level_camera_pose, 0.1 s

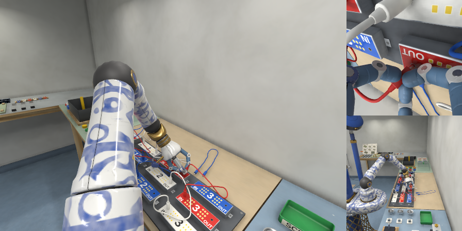R 60 489 576, 59 79 -20, -6 29 96, 6, tips 0 -13 133, 6 3 128, -11 8 134. Base. Camera 538, 1 37 93, 100 -1 0
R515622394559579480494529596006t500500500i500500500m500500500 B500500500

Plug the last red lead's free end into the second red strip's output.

R515622394559579480494529596000t500506496i499500500m507494494
